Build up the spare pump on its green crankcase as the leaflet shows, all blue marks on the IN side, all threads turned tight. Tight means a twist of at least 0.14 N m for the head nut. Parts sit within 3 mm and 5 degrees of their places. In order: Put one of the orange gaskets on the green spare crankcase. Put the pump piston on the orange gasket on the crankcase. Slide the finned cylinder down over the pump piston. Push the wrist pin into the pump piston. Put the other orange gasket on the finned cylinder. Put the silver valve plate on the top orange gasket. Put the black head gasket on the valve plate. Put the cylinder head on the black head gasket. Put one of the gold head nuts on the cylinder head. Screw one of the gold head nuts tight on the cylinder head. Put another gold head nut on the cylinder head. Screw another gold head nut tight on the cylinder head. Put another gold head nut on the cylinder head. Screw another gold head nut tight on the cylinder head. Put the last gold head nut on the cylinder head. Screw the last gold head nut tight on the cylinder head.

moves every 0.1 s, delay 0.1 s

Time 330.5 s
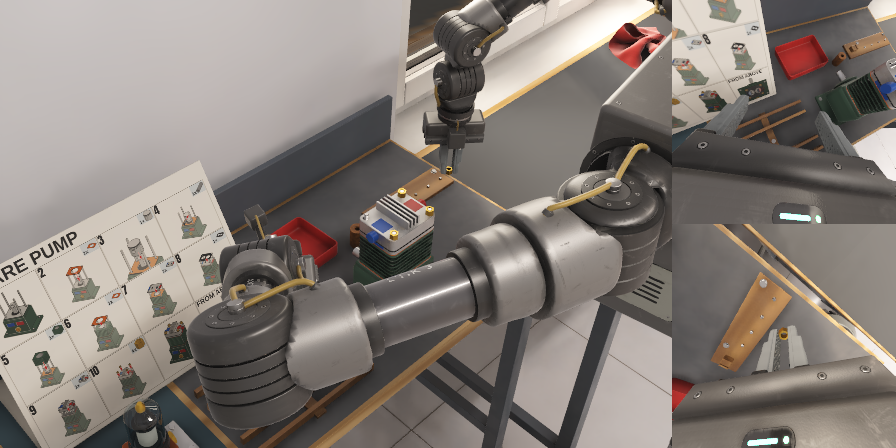C542 R556767581501600501600499506012e601658595 L475735476490575566599500515094e480655373

R524470457501469496500e491473496
R524472457501463496500e487476493
R522470456502459497500e482476489
R519474456502457498500e477479485
R515475457502455498500e472480480
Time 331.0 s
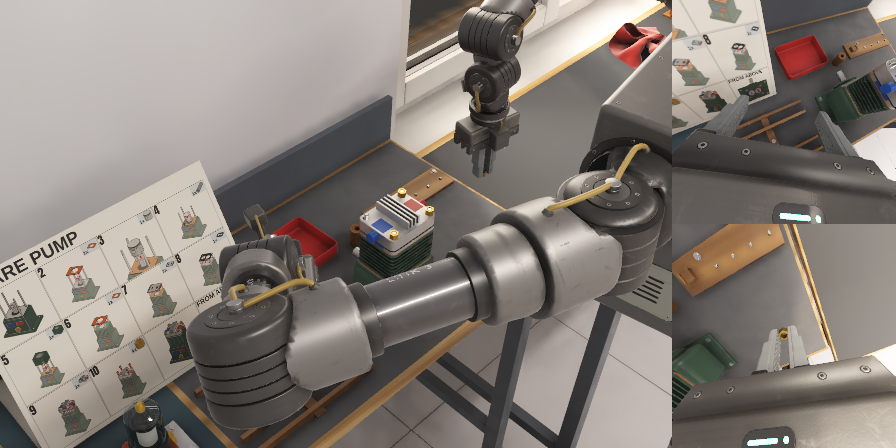C542 R569750558505600506581493558012e596645592 L475735475490575566599500515094e480655373

R510476460501454499500e472480478
R506479462501454499500e471483475
R500480465501454499500e473485476
R496483466500454499500e475487475
R491484469499455499500e481487478
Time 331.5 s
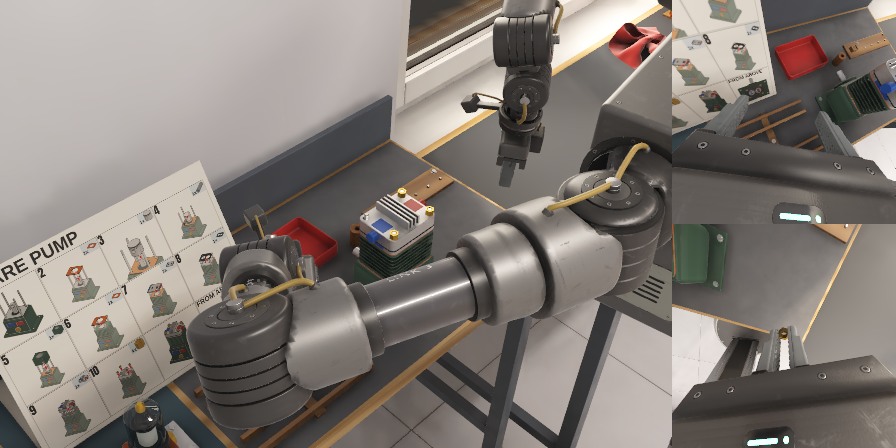C542 R574739540500599511523490597012e582635581 L475735475490575566599500515094e480655373

R486485470499455500500e484488481
R480486472499455500500e487491483
R475486474499454499500e490491487
R469487476499455498500e492492489
R464488478498455498500e493493489
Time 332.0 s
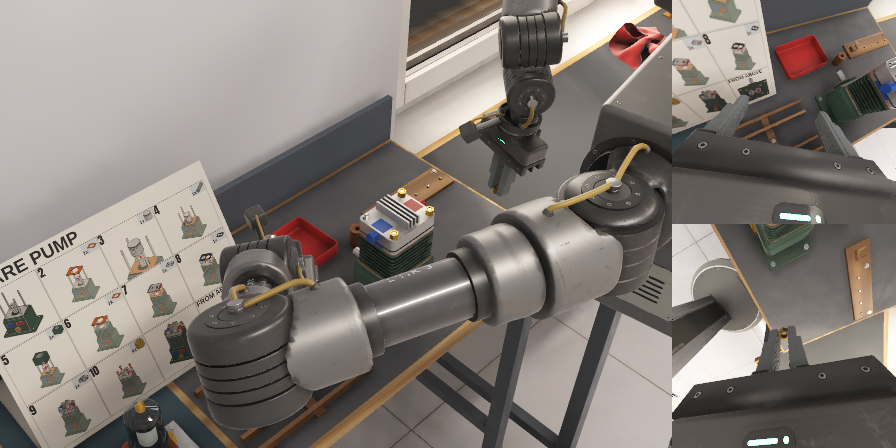C542 R568731525493600507446490584012e574630571 L475735475490575566599500515094e480655373

R458489480498454498500e492494487
R454490482499455498500e489494483
R449491484500456498500e486494478
R447492487500457498500e484494472
R445494489501459498500
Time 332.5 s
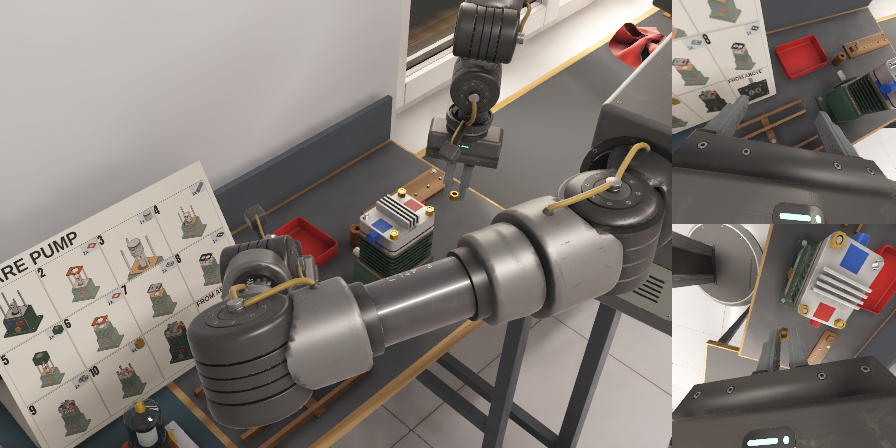C542 R545725513495600500401496513012e569626562 L475735476490575566599500515094e480655373

R445496491501462498500
R445500494501467498500
R448504496501472499500
R463510498501483500500
R480514499
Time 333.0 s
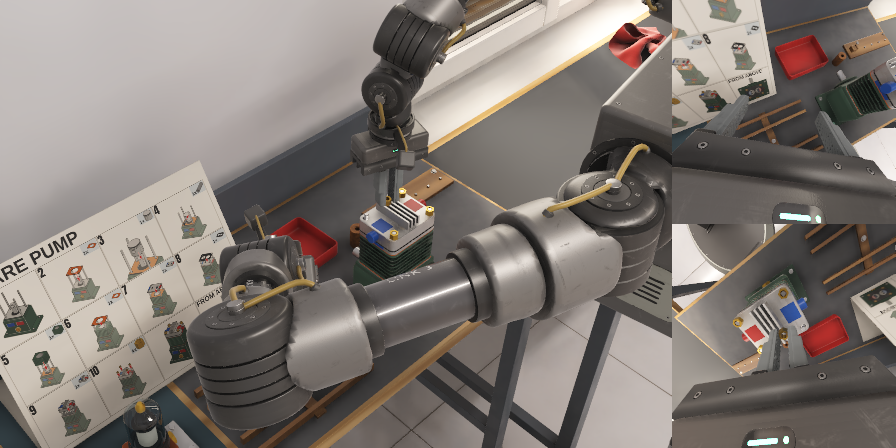C542 R517724508501600499412500453012e560626543 L475735475490575566599500515094e480655373

R493512501
hold
hold
hold
R500500499
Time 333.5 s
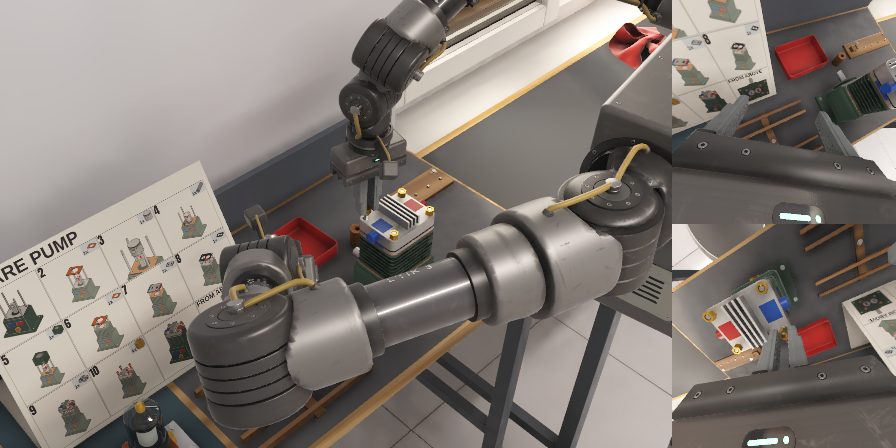C542 R512728508500600500415500448012e558629539 L475735476490575566599500515094e480655373

hold
hold
hold
hold
hold
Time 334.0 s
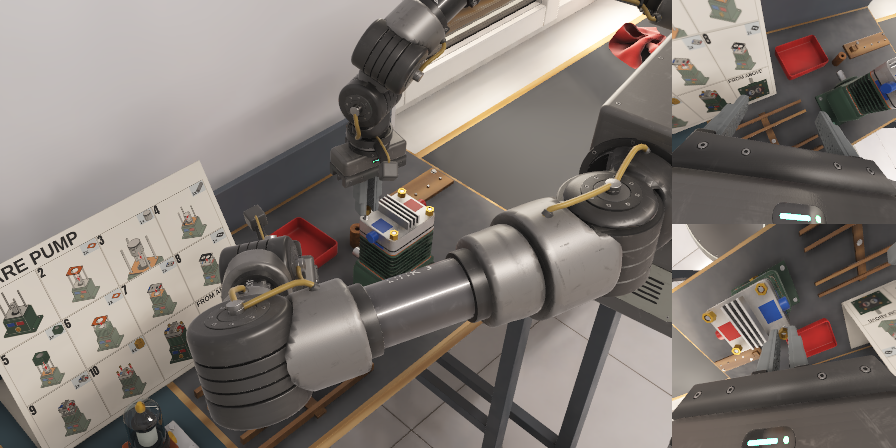C542 R512728508500600500414500448012e558629539 L475735475490575566599500515094e480655373

hold
R500501501
R500503501
R500504501
R501504500
R501504500
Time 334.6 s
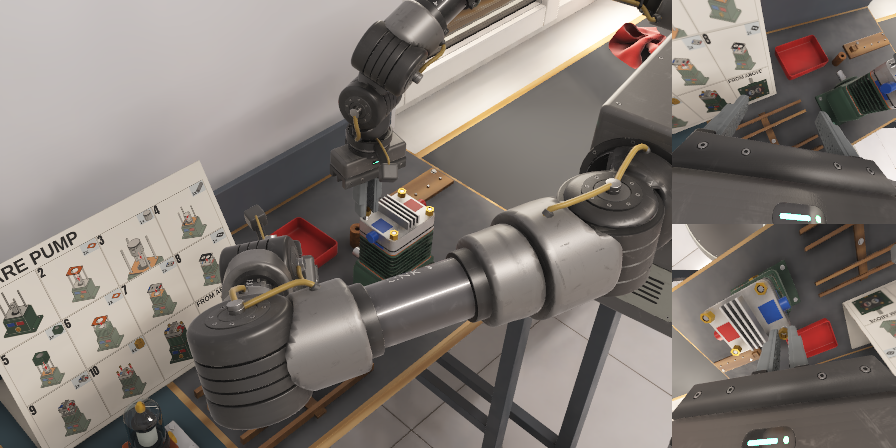C542 R512729508500600500414500448012e558630539 L475735475490575566599500515094e480655373

R500503500
R500502500
hold
hold
R500501500500523500500
R500501500500547500500
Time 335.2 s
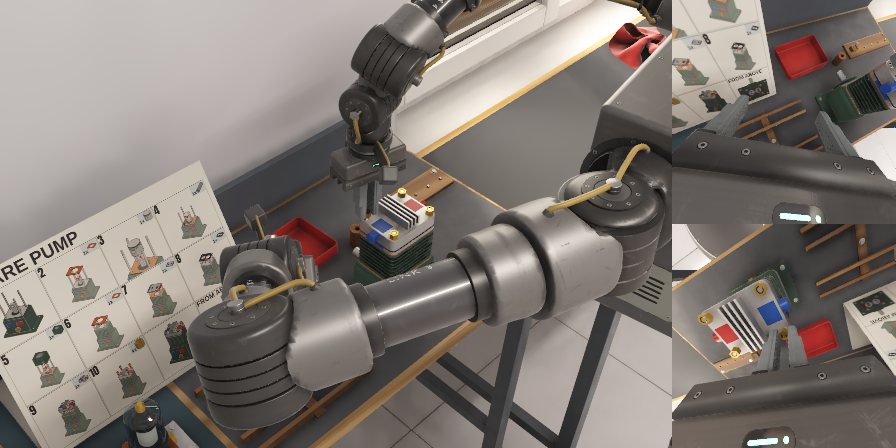C542 R512730508500600500413500450012e558631539 L475735475490575566599500515094e480655373

R500501500500559500500
R500501500500561500500
R500501500500561500500
R500501500500560500500
R500501500500560501500e501507505
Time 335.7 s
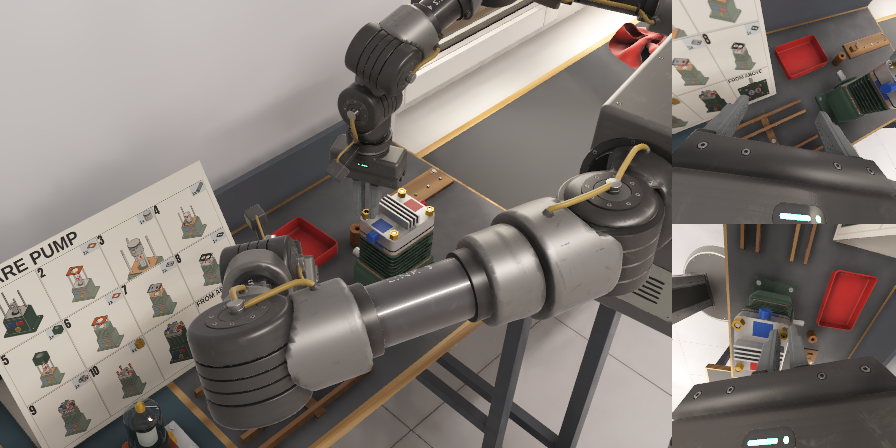C542 R512730508500600500412500547012e557638542 L475735475490575566599500515094e480655373

R500501500500561501500e500500500
R500501500500560500500
R500501500500560500500e500500500
R500501500500560500500e500496499
R500501500500560500500
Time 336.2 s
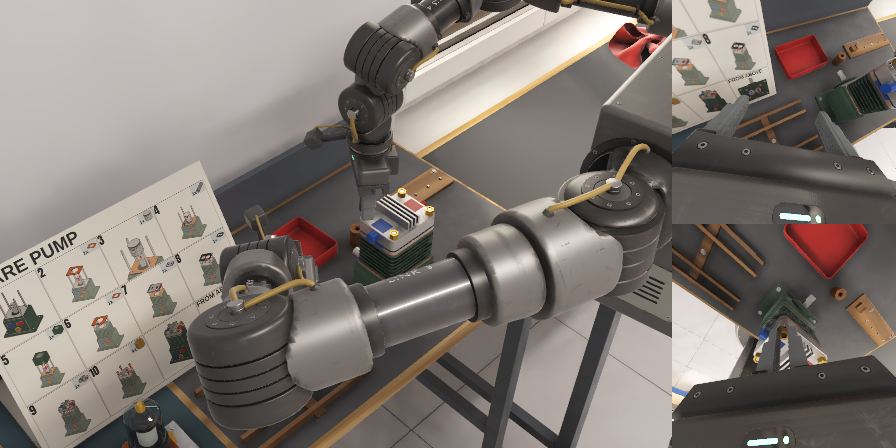C542 R512731508500600500496500600012e558640543 L475735475490575566599500515094e480655373

R500501500500560500500e500500500
R500501500500559500500e500500500
R500501500500560500500e500500500
R500501500500560500500e500502501
R500501500500560500500e500502501
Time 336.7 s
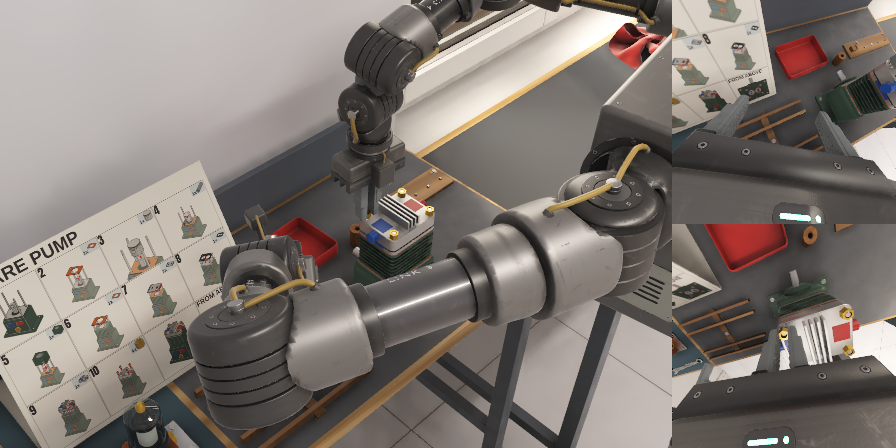C542 R512731508500600500585500553012e558640543 L475735475490575566599500515094e480655373

R500501500500559500500e500500500
R500501500500560500500e500500500
R500501500500560500500e500500500
R500501500500560500500e500500500
R500501500500559500500e500500500
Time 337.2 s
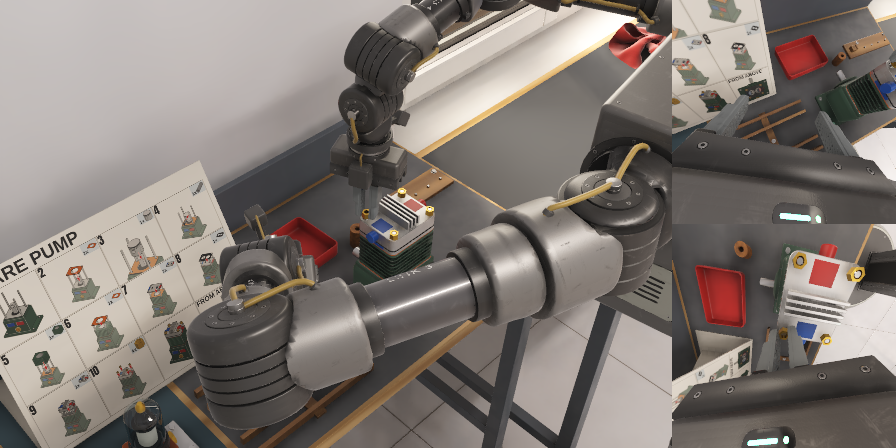C542 R512731508500600500588500453012e557640543 L475735475490575566599500515094e480655373

R500501500500559500500e500500500
R500501500500560500500e500502501
R500501500500561500500e500503501
R500501500500556500500
R500501500500536500500
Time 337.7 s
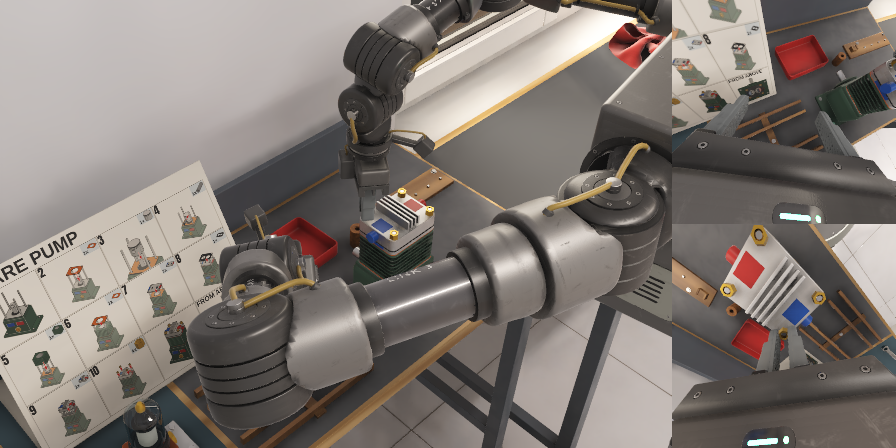C542 R512731508500600500503500400012e557640542 L475735475490575566599500515094e480655373

R500501500500515500500
hold
hold
R500501500500500500510
R500501500500500500507
hold
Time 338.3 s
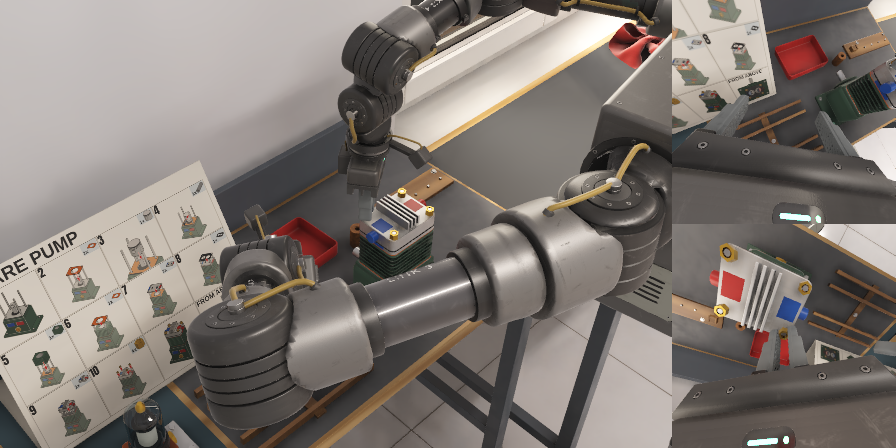C542 R512731508500600500480500402012e557642543 L475735475490575566599500515094e480655373

hold
R500500500500495500500
R501500500500476500500
R501499500500455500500e500487497
R501499500499443500500
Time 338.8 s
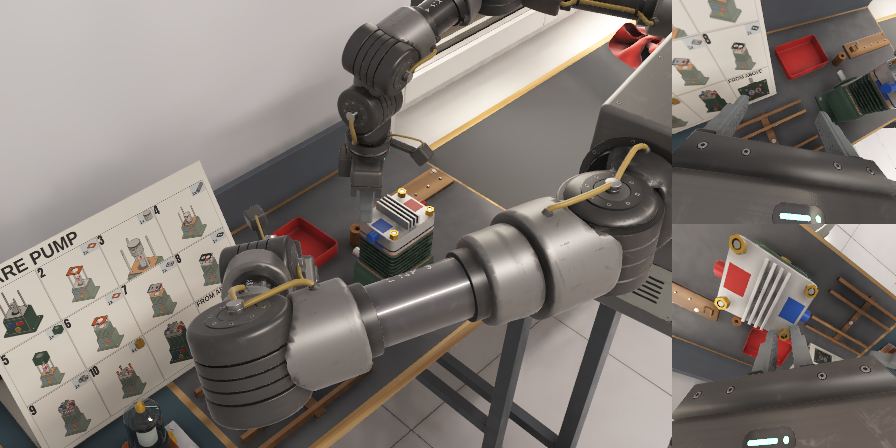C542 R512731508500600500501500400019e557642543 L475735475490575566599500515094e480655373

R500499500500440500500
R500500500500440500500e500484494
R500500500500440500500
R500500501500440500500
R500500500500440500500e500491495
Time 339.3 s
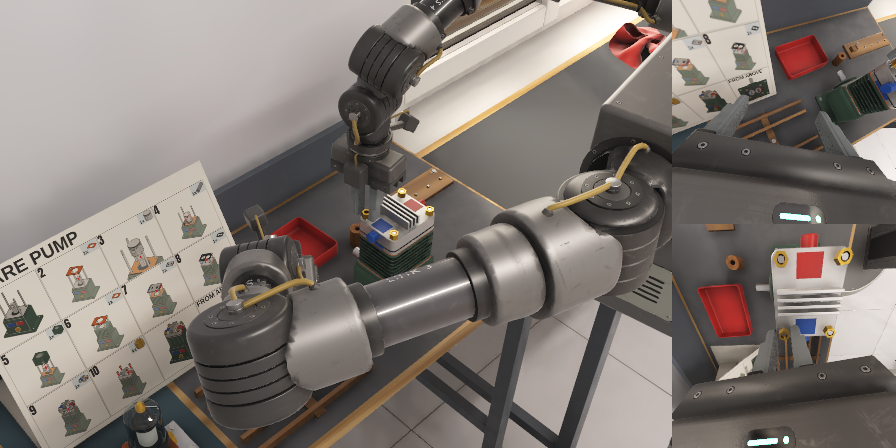C542 R512731508500600500587500451019e557634540 L475735475490575566599500515094e480655373

R500500500500440500500e500498499
R500500500500440500500e500500500
R500500500500441500500e500500500
R501500500500440500500e500500500
R501500500500440500500e500501501
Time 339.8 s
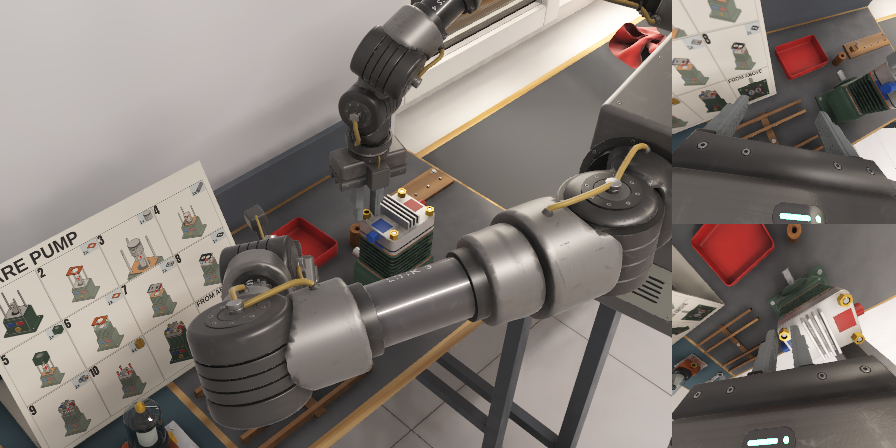C542 R512731508500600500586500551019e557632539 L475735475490575566599500515094e480655373

R500500500500440500500e500500500
R500500500500440500500e500500500
R500500500500440500500e500500500
R500500500500441500500e500502501
R500500500500441500500
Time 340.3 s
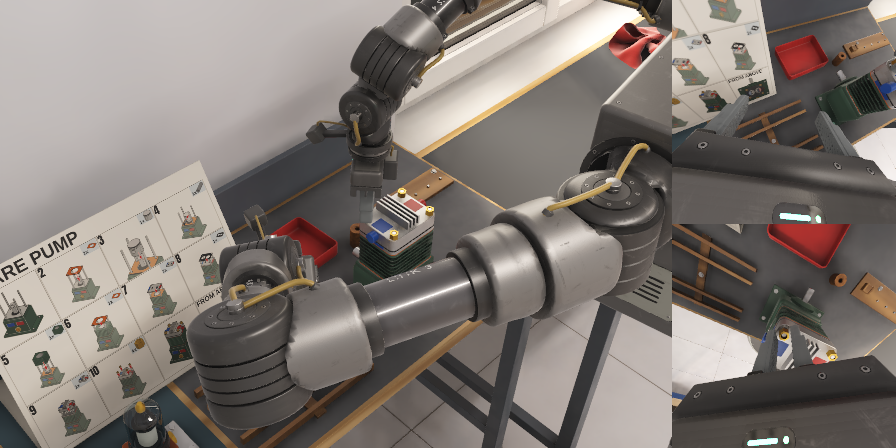C542 R512731508500600500499500600019e557632539 L475735475490575566599500515094e480655373

R501500500500440500500e500499500
R501500500500440500500e500501501
R500500500500440500500e500503502
R500500500500440500500e500500500
R500500500500440500500e500500500
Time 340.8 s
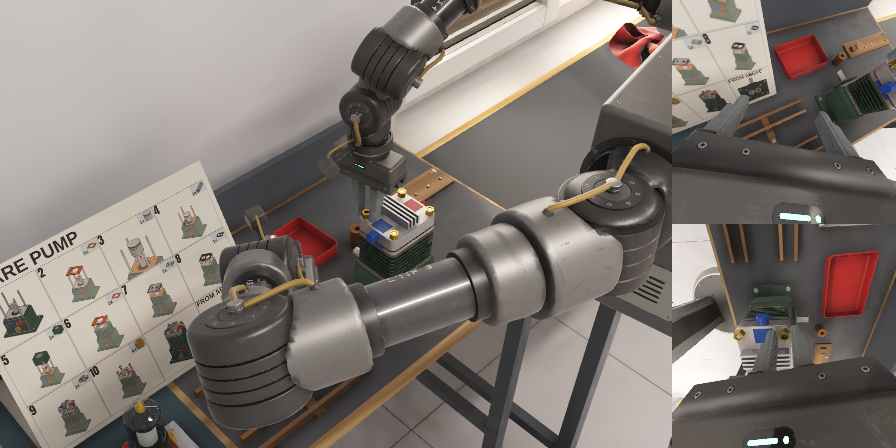C542 R512731508500600500419500558019e557632539 L475735475490575566599500515094e480655373

R500500500500442500500e500498499
R500500500500452500500e500500500
R501500500500464500500
R501500500500480500500
hold
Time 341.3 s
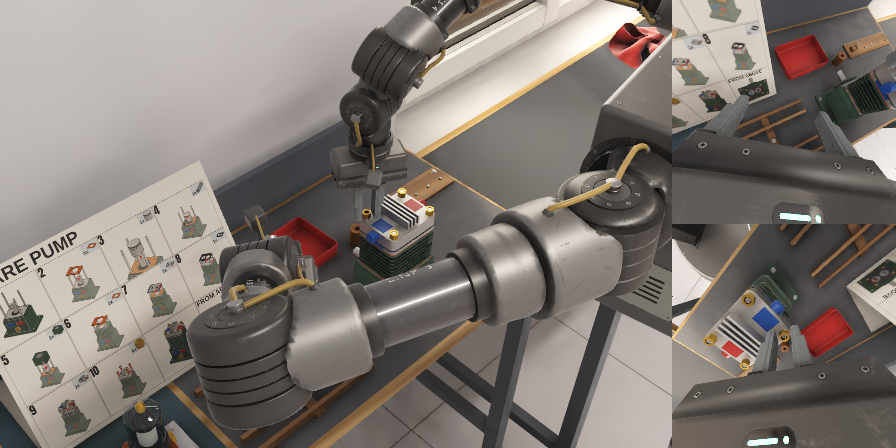C542 R512731508500600500405500470019e557631539 L475735475490575566599500515094e480655373

R500499500
R500499500500501500490
hold
hold
hold
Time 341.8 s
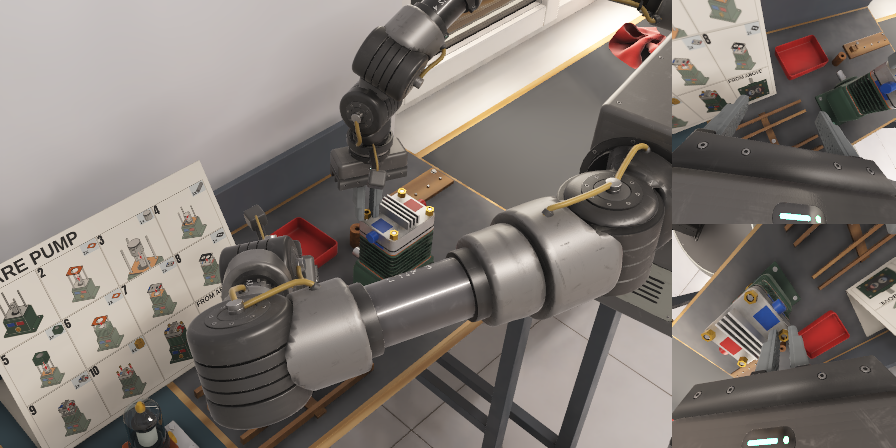C542 R512731508500600500405500467013e557631538 L475735475490575566599500515094e480655373

R500500500500503500500
R500500500500522500500
R500500500500543500500
R500500500500555500500
R500500500500557500500
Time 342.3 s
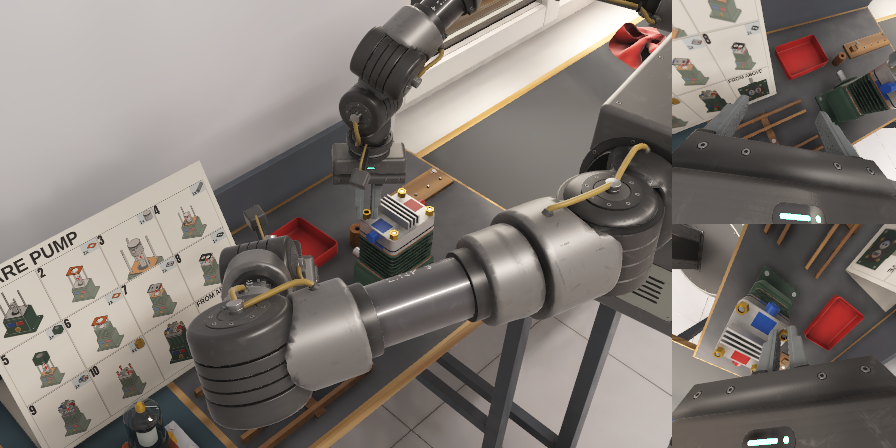C542 R512731508500600500400500506012e557633539 L475735475490575566599500515094e480655373

R501500500499558500500
R501500500499558500500
R501500500500558500500e500511503
R501500500500558500500e500503501
R501500500500558500500e500501500
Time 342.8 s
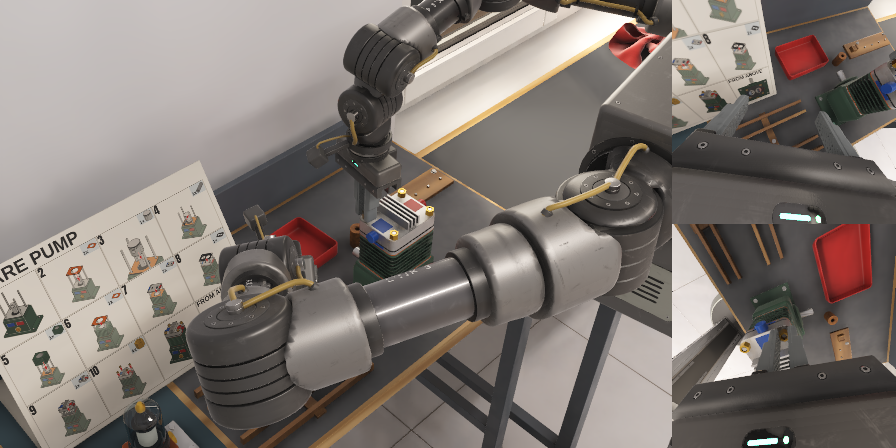C542 R512731508500600500443500582012e557640542 L475735475490575566599500515094e480655373

R501500500500557500500e500500500
R502500500500557500500e500501500
R502500499500557500500e500500500
R501500499500558500500e500499500
R501500499500558500500e500499500
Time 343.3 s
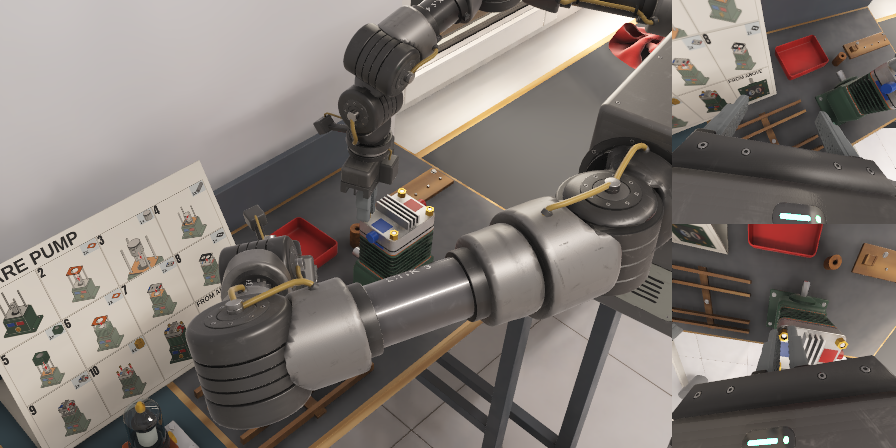C542 R512731508500600500548500588012e557641543 L475735475490575566599500515094e480655373

R501500499499558500500e500500500
R501500499499558500500e500501500
R501500499499557500500e500501500
R501500498500557500500e500499500
R501500498500558500500e500500500
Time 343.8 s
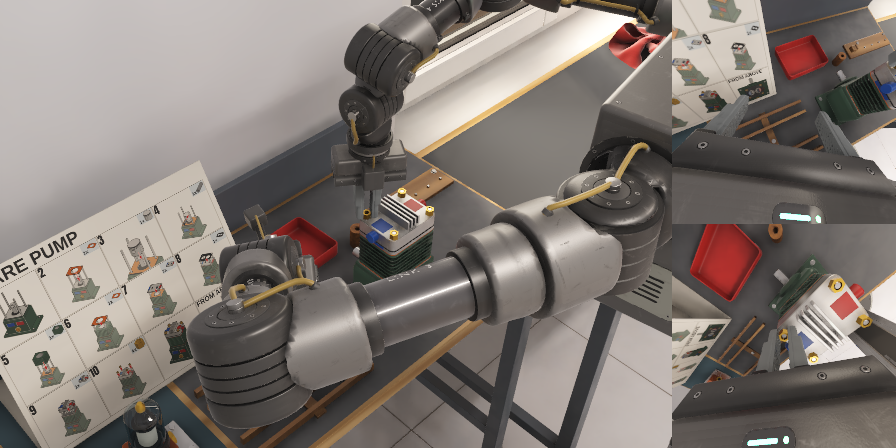C542 R512731508500600500600500506012e558641543 L475735476490575566599500515094e480655373

R500500498499558500500e500501500
R500500498499558500500e500501500
R500500499499557500500e500500500
R500500499499557500500e500501500
R500500499500557500500e500500500
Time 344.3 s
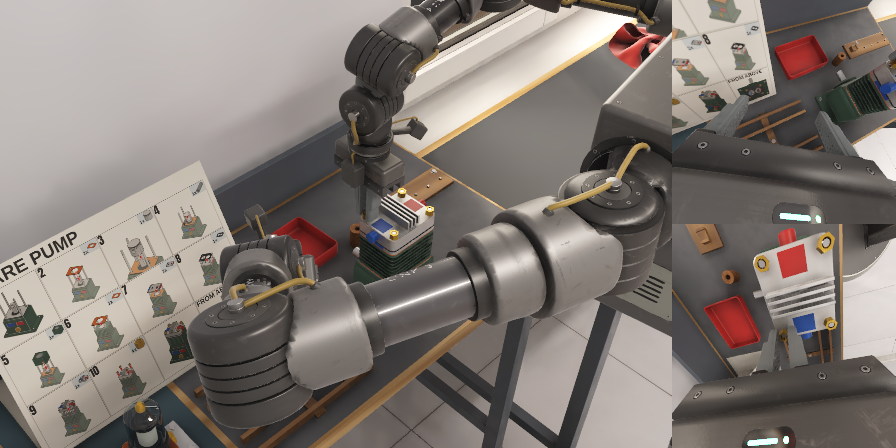C542 R512731508500600500566500425012e557641543 L475735476490575566599500515094e480655373

R500500499500557500500e500499500
R500500499500554500500
R499500499500535500500e500502501
hold
R499500500500503500500
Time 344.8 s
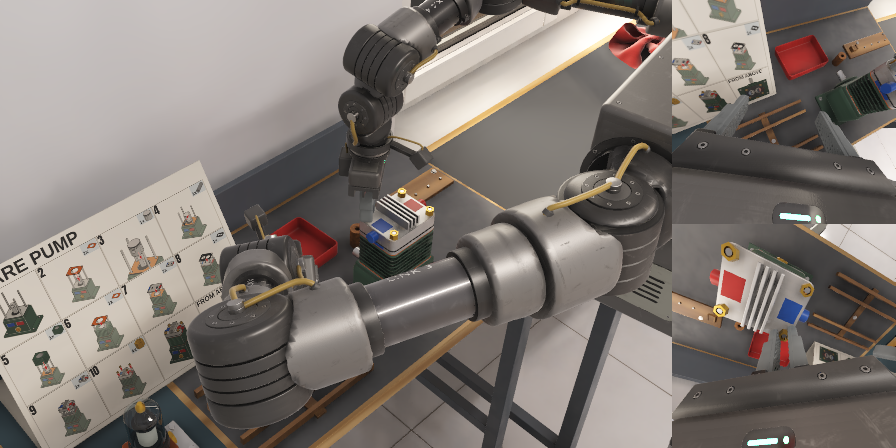C542 R512731508500600500482500402012e557641542 L475735475490575566599500515094e480655373

hold
hold
R499500500500499501510
R499500500500499501507
hold
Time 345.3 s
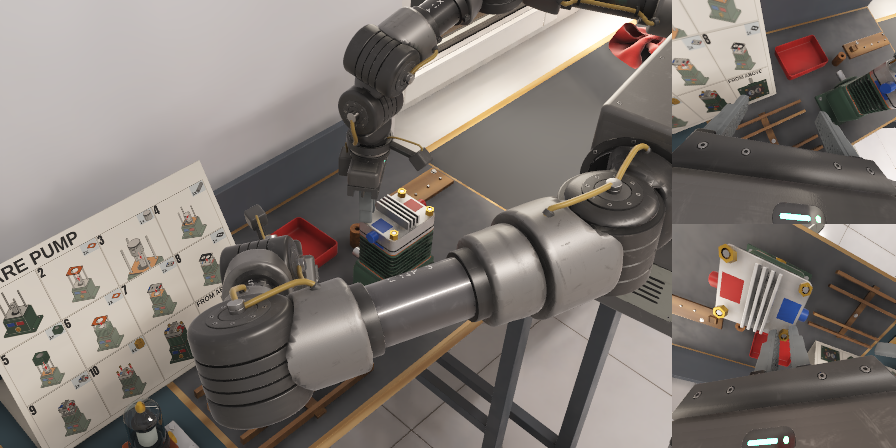C542 R512731508500600500481500402022e557641542 L475735475490575566599500515094e480655373

hold
R501500500500487500500
R501500500500465500500
R501500500500448500500
R500500500500442500500e500485495
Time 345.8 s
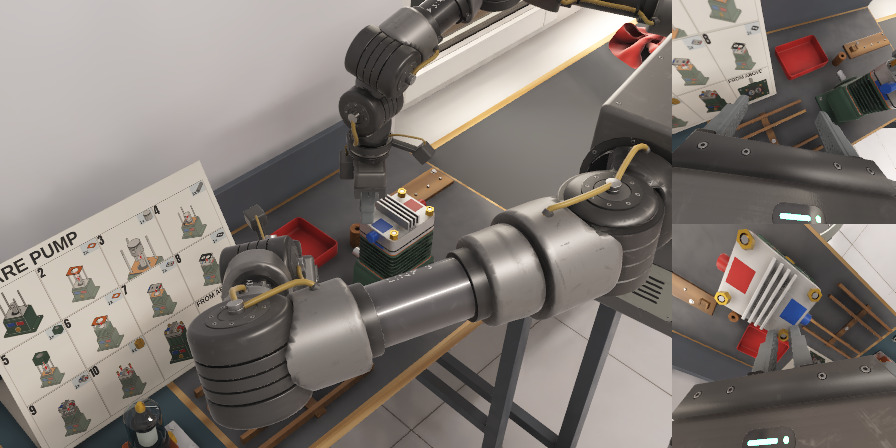C542 R512732508500600500512500401019e557640542 L475735475490575566599500515094e480655373

R500500500500440500500
R500499500500440500500
R501499500500440500500
R501500500500440500500e500494497
R500500500500440500500e500498499
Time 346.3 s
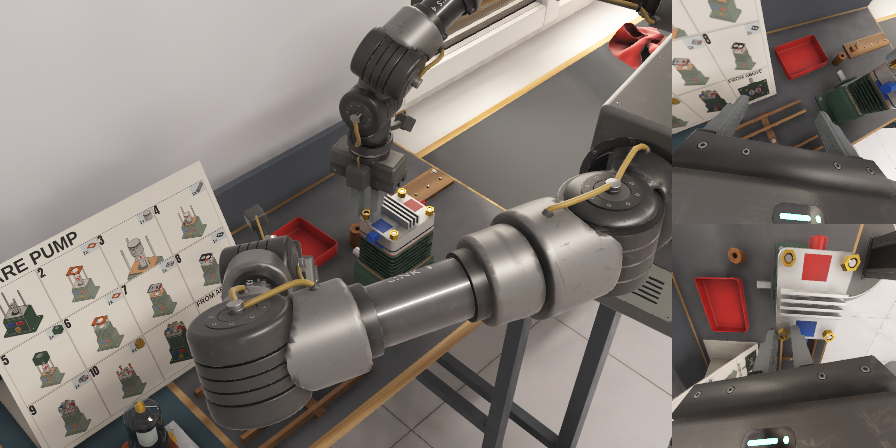C542 R512732508500600500592500460019e557633539 L475735475490575566599500515094e480655373

R500500500500441500500e500500500
R500500501500440500500e500498499
R500500500500440500500e500500500
R500500500500440500500e500501500
R501500500500440500500e500500500
